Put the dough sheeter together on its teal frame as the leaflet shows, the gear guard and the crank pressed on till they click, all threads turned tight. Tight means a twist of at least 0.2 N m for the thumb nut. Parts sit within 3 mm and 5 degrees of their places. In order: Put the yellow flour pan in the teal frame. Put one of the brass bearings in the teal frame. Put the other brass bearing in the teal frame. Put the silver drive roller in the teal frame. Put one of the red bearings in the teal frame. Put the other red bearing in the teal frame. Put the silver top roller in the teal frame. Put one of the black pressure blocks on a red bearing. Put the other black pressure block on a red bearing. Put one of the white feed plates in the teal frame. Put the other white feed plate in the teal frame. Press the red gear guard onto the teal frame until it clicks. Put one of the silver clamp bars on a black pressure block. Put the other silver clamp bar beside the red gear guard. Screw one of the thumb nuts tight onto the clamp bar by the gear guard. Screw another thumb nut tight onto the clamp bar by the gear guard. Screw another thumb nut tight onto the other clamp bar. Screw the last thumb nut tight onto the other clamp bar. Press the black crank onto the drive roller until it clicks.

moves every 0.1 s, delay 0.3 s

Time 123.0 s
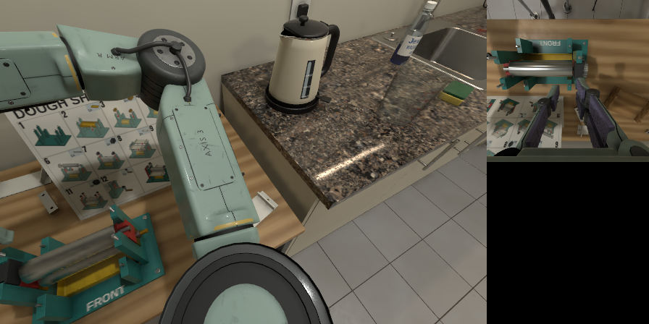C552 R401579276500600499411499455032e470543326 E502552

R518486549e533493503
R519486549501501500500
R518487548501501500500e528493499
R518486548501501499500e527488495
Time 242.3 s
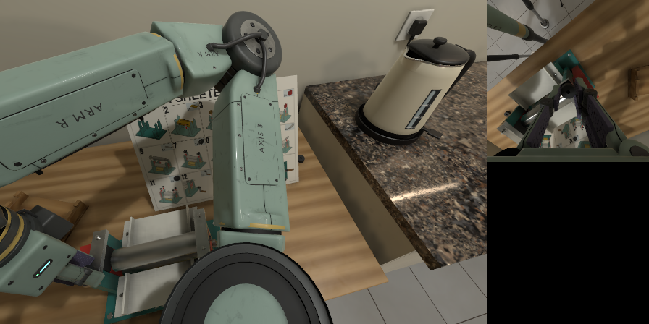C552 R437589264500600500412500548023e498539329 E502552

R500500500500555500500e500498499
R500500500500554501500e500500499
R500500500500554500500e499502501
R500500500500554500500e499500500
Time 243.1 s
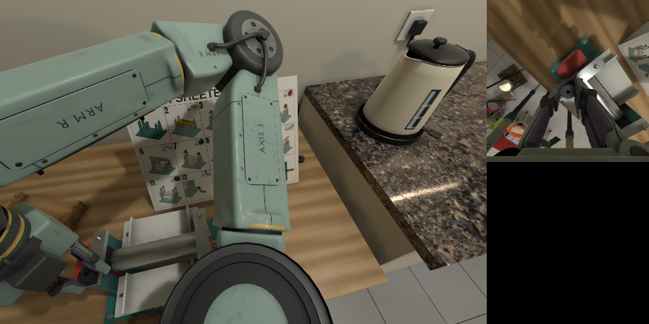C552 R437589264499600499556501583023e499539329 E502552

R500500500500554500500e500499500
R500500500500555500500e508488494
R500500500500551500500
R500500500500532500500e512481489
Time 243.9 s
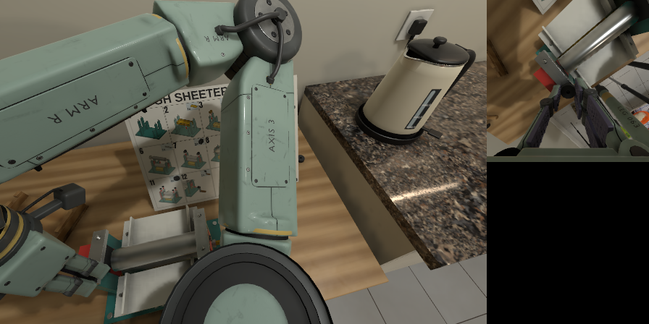C552 R436589264500600499590500456023e503531325 E502552

R500500500500498500506
R500500500500478500500
R500500500500456500500e481529515
R500500500500448500500
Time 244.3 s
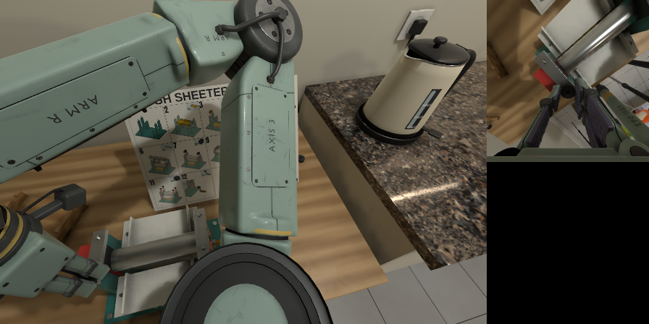C552 R436589264500600499589500455027e503531325 E502552

R500500500501446500500e474536514
R500500500501446500500e481526509
R500500500500446500500e494507501
R500500499500446499500e498500500
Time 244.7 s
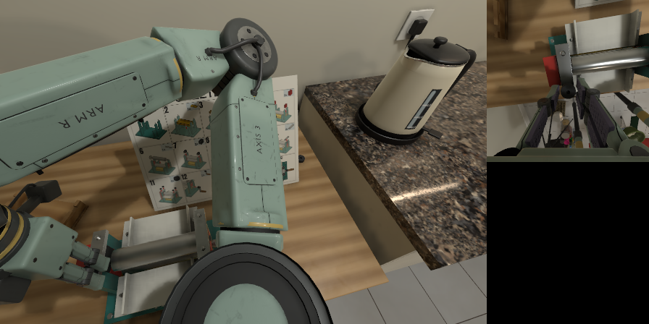C552 R437589264499600499598501519030e497541330 E502552

R500500499500447500500e497504501
R500500500500446500500e500502501
R500500500501445500500e502497500
R500500500501445500500e501498500
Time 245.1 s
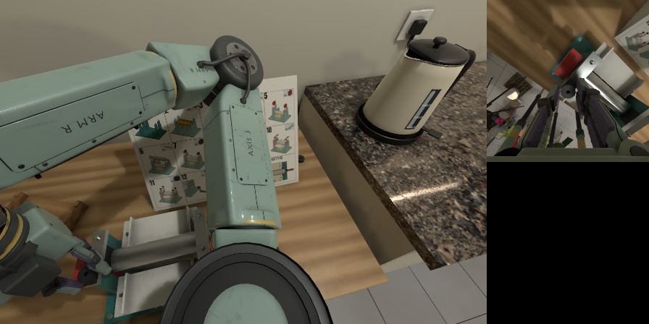C552 R436589264500600499552501585030e492548332 E502552

R500500500500446499500e502498500
R500500500500446499500e500501501
R501500500500445500500e498504501
R501500500500446500500e499502500
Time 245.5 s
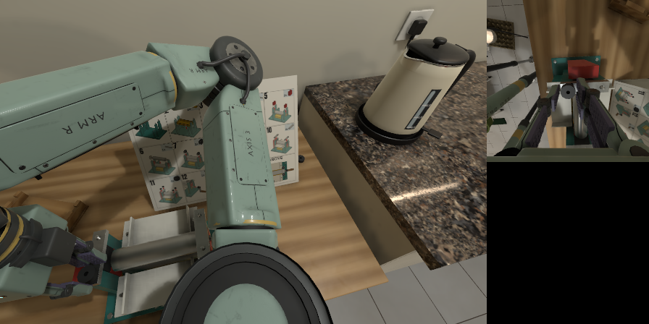C552 R436589264499600500473500596030e492548333 E502552

R500500500500446500500e502498499
R500500501500446499500e501498499
R500500501500446499500e501497499
R500500500500445500500e499501500
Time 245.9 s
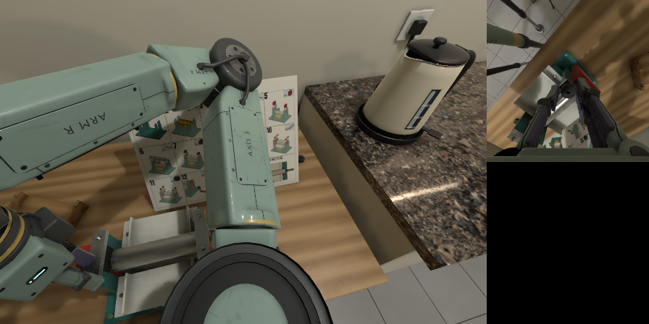C552 R437589264499600500410499544030e492549333 E502552

R500500500500446500500e500500500
R500500500500446500500e501500500
R500500500500446500500e500501500
R500500500500446500500e499501500
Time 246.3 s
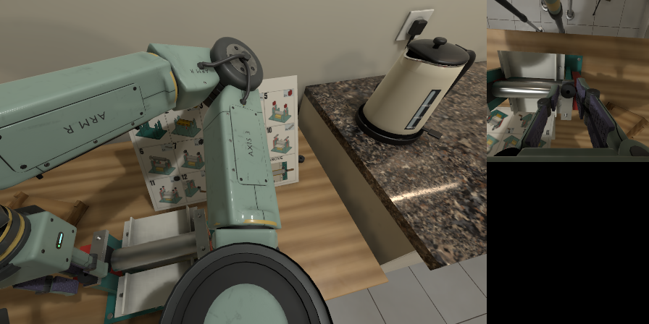C552 R437589264499600500407499463030e492549333 E502552

R500500500500445500500e501498499
R500500500501444500500e499500500
R500500500501446500500e496504501
R499500500500446499500e487516503
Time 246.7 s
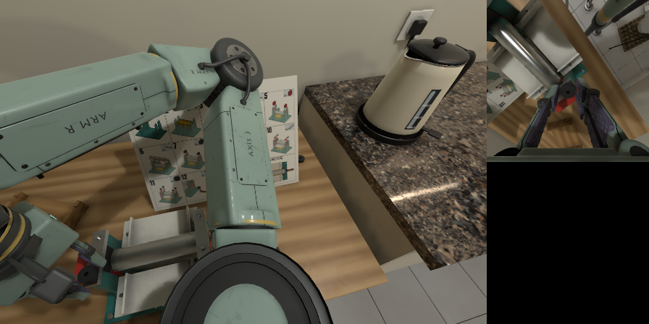C552 R437589264499600499465499406030e492549333 E502552

R499500500500448499486
R500500500500468500500
R500500500500491500500
R500500500501519500500
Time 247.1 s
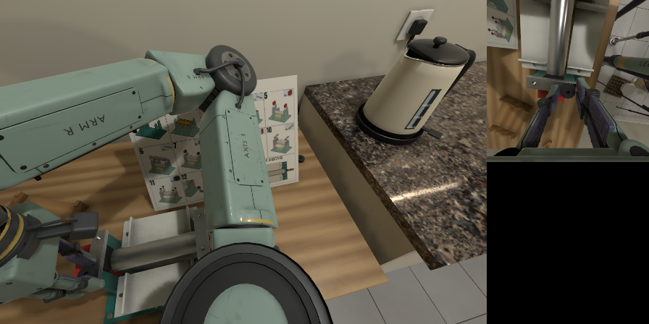C552 R436589264499600499545500411030e489552333 E502552

R500500500500541500500e520471495
R501500500500549500500
R501500500500550501500
R501500500500551501500
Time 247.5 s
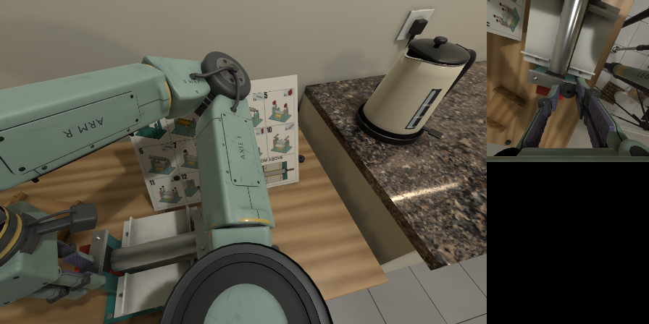C552 R436589264499600500543500410026e487555334 E502552

R501500500499550500500e515480492
R501500500499551500500e507493497
R500500500500550500500e498502501
R500500499500551500500e499502502
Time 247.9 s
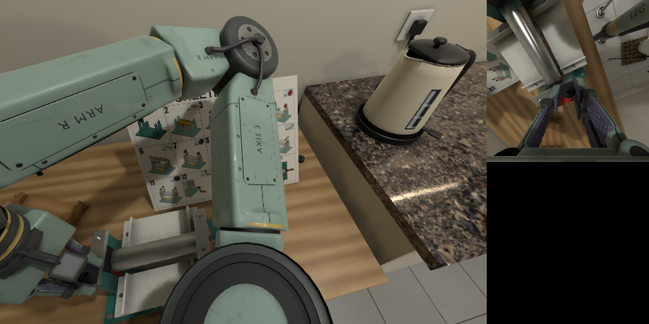C552 R436589264499600500467500405023e497541330 E502552

R500500499500550501500e501498499
R500500499500550501500e502499500
R500500499500551501500e501501501
R500500499499551501500e499505502
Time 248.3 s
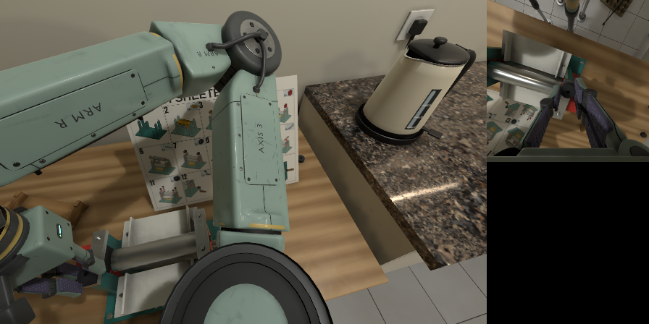C552 R437589264500600500411500455023e498539329 E502552

R500500499500551501500e501502502
R500500499500550501500e502498499
R500500499500550501500e502500500
R499500500500550501500e501500500
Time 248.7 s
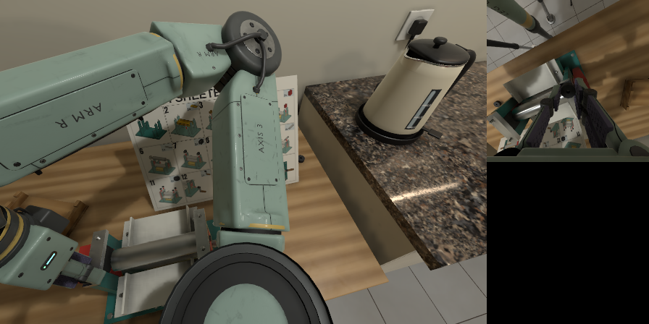C552 R437589264500600500405500531023e498539329 E502552

R499500500500551501500e498503501
R499500500500551501500e499501500
R499500500500551501500e501498499
R499500500501550501500e500499500
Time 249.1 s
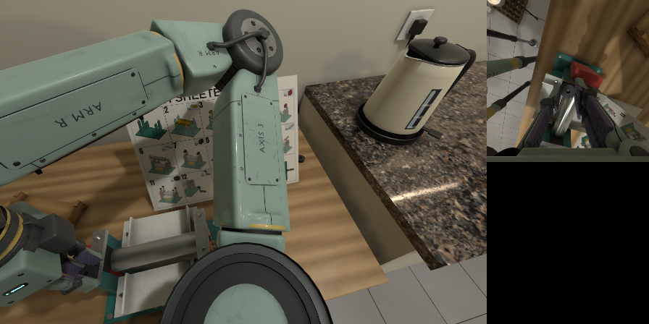C552 R437589264500600499453500588023e498539329 E502552

R499500500501551501500e500500500
R499500500500552501500e498504501
R499500500500548500500e501498499
R499500501500530500500
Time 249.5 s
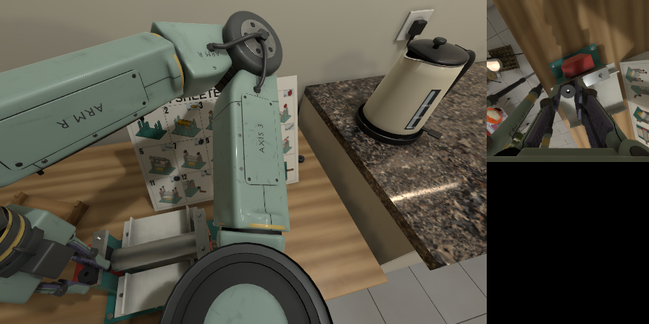C552 R437589264500600499528501596023e498539329 E502552

hold
R500500500
R500500500501501500500
hold
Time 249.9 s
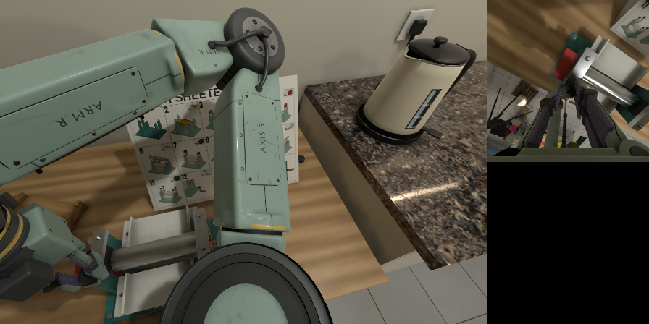C552 R436589264499600499574501567023e499538329 E502552

hold
R500500500500523500500e498503502
R500500500500543500500e496506503
R500500500500532500500e497504502
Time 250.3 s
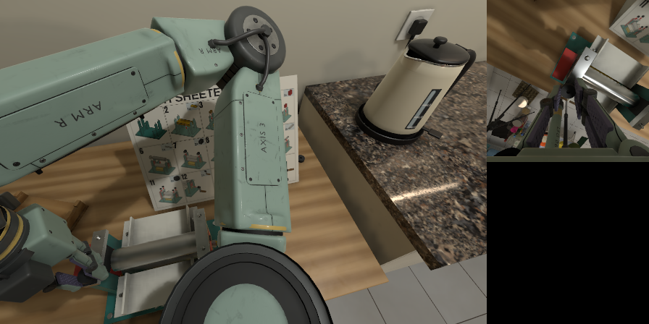C552 R436589264499600500574501567023e499537328 E502552

hold
R500500499500503500500
hold
hold
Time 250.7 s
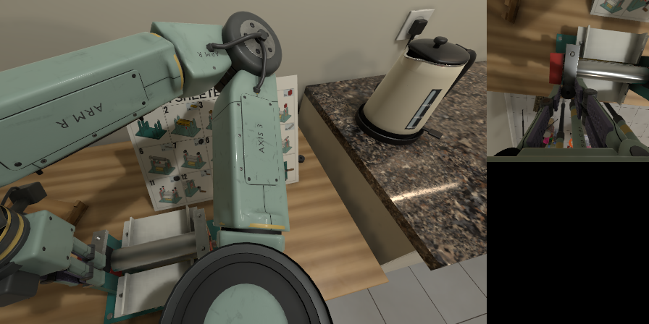C552 R436589264499600500595501532023e498539329 E502552

R500500499500500500512
hold
hold
hold
R500499500
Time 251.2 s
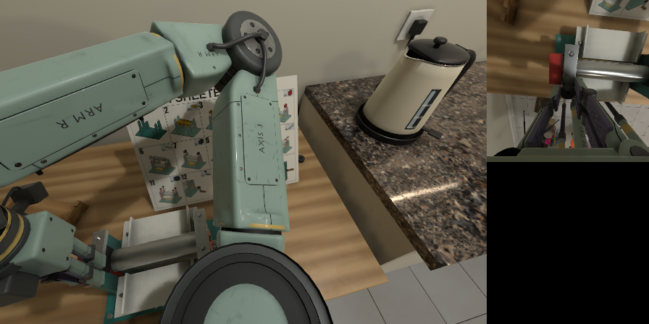C552 R436589264499600500595501531023e498539329 E502552

R499489501499499500500
R497479504499497500500
R488474515500491500500
R479477525501486500511e488510504
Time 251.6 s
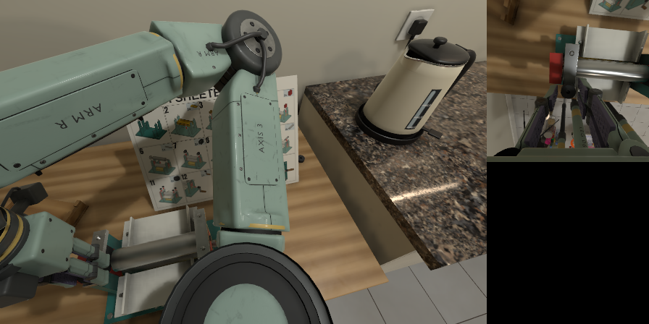C552 R436589264499600500595501531035e498539329 E502552

R472487532500483500500
R468498537500481500500
R467506539501481500500e493507502
R466511540501481500500e494502500
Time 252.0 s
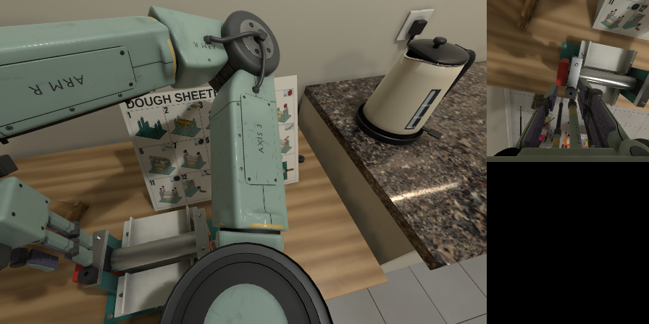C552 R432579270499600500591501542036e496540330 E502552

R468514538501481500500e495498499
R467517538501481501500e491505501
R467519538501481501500
R467522538501481501500e485511502
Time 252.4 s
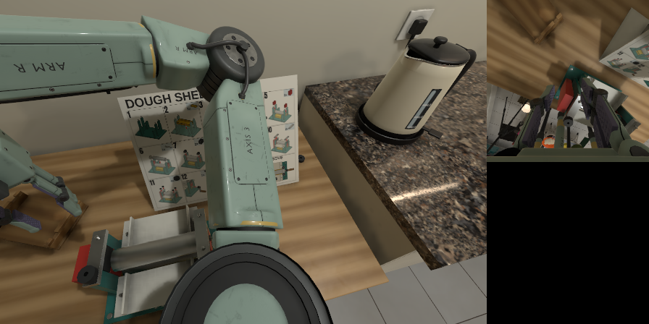C552 R417580287500600499575501566046e492545331 E502552

R468523537501481501500e487503499
R469524536501481501500
R470527534501482501500
R472529531501483501500
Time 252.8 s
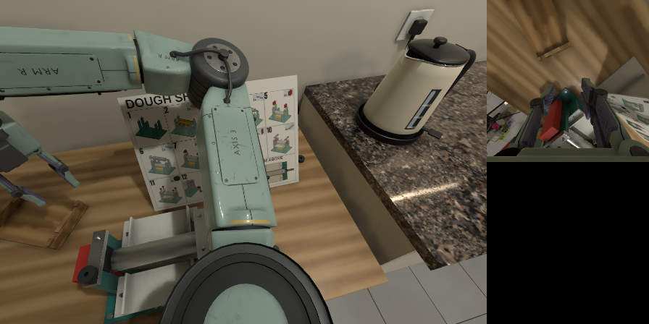C552 R403589303500600499553501585046e486549332 E502552

R480527521501487501500
R489523512501491501500
R496513505
hold
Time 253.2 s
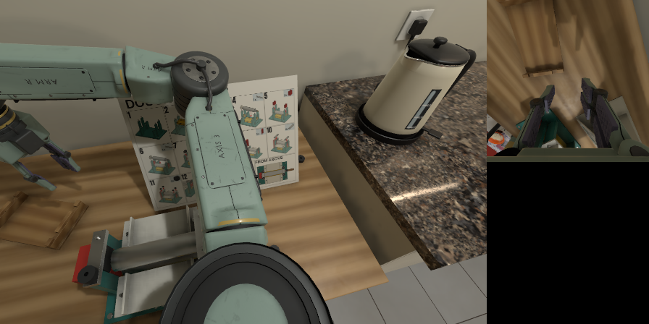C552 R390600318500600499528501596046e478555332 E502552

hold
B499500501
B493502510
B482506526
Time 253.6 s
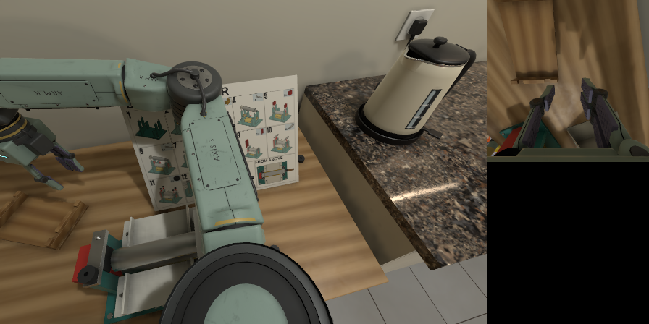C552 R387606322500600499520501598046e476558332 E502552

R498500498 B469509543
B460511554
B456512559
B457512557
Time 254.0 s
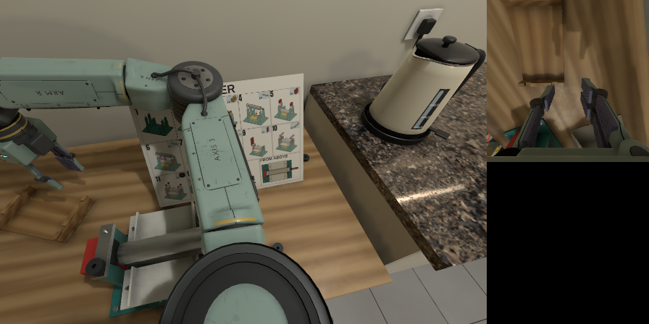C553 R387606321499600499520501598046e476558332 E502552

B465510548
B476507534
B488503517
hold
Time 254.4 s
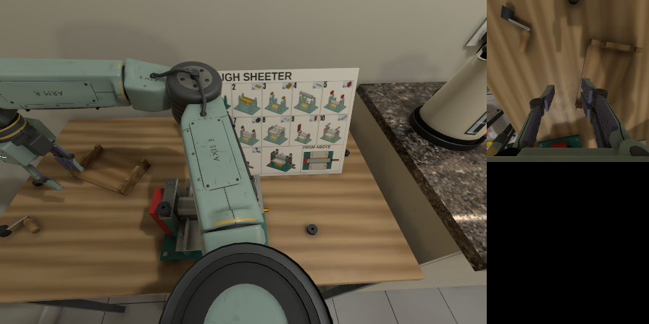C552 R387606322500600500520500598046e477558333 E502552

hold
hold
hold
hold
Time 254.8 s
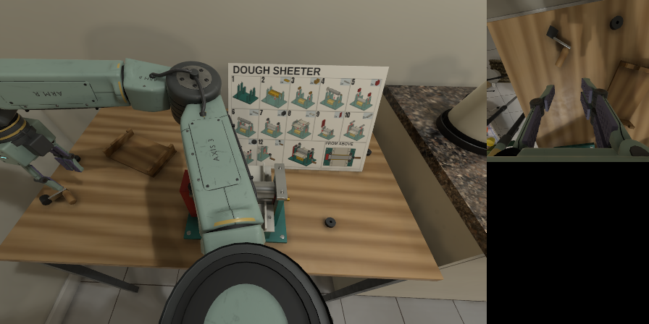C552 R387606322500600500520500598046e476558333 E502552

hold
R496500509500497500500
R490499518500492500500
R483499524500488500500
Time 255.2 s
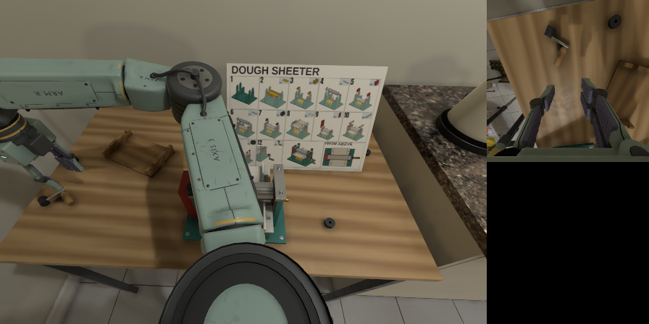C552 R387606322499600500520500598046e476558332 E502552

R478500528500485500500
R475501530501483500500
R474502530501482500500
R474503531501482501500
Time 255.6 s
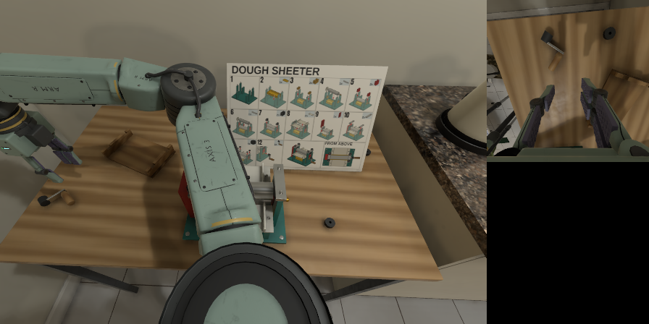C552 R383606328500600499510501600046e473559331 E502552

R474505530501482501500
R476510529501482501500
R478515526501483501500
R484520519501486500500
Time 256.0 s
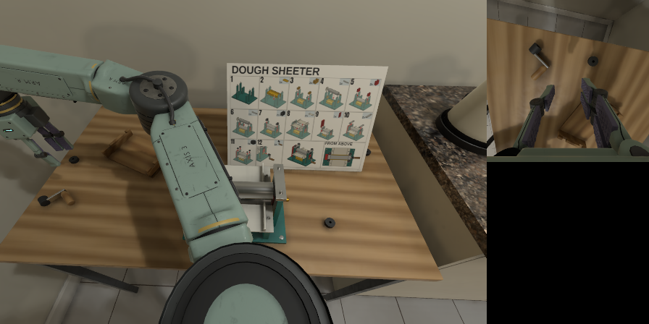C552 R372607341500600499483501599046e460560327 E502552

R489522513502489500500
R493518508502493501500
R497512503
R499507501
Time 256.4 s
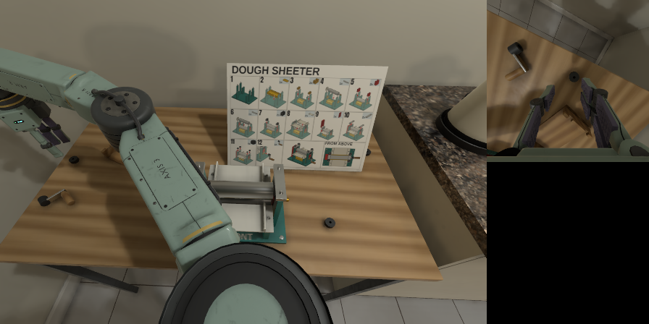C552 R363614352500600498460501591046e447563319 E502552

R500504501500500500500
hold
hold
hold
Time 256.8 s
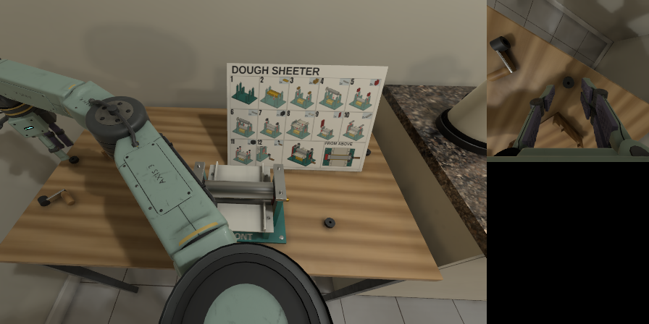C552 R361620354499600500454500589046e445566318 E502552

hold
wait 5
R500507501
R500514501
R500518501
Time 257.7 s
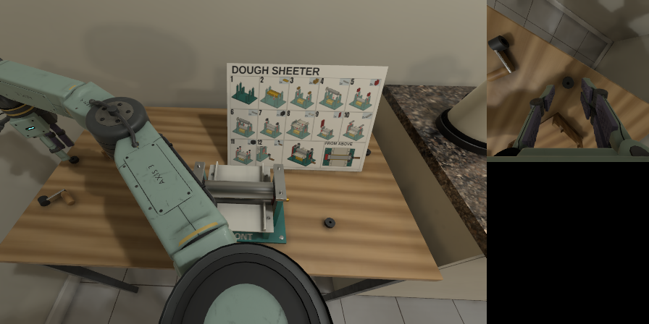C552 R362620354500600500454500589046e444567318 E502552

R500517500
R500513500
R500509500500500500470
R500506500
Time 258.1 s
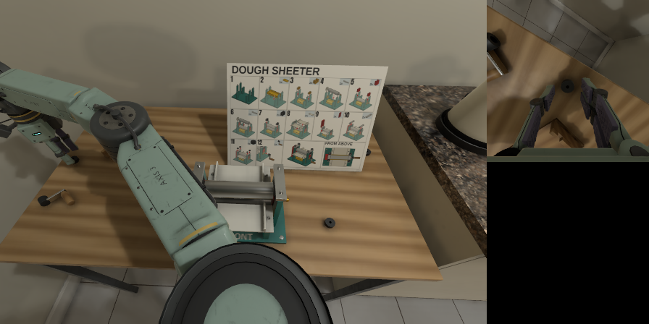C552 R362626355500600500454500589046e445569319 E502552

R500504500
hold
hold
hold
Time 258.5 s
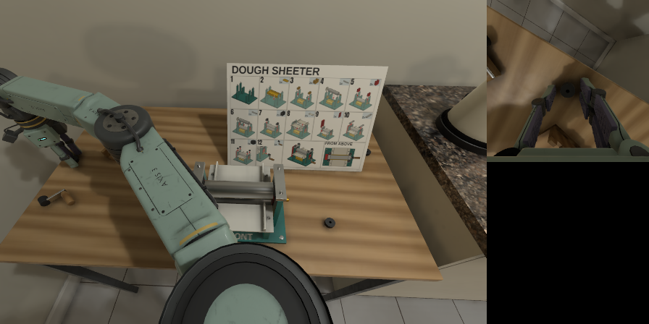C552 R362630355500600500454500589039e445571319 E502552

hold
hold
R500500500500500500492
hold
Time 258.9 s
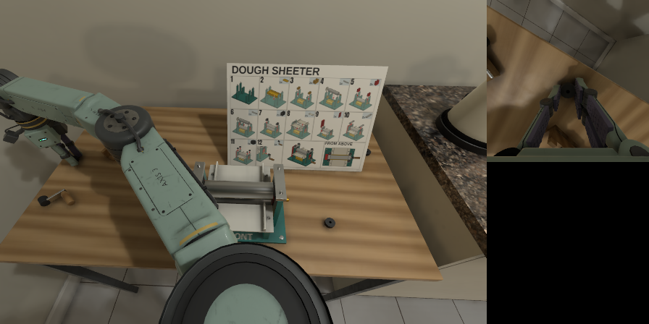C552 R362630355500600500454500589024e445572319 E502552

hold
R502488499500498500500
R506476498500496500500
R517467495500491500500
R530465490500486500500
R540468488500483500500
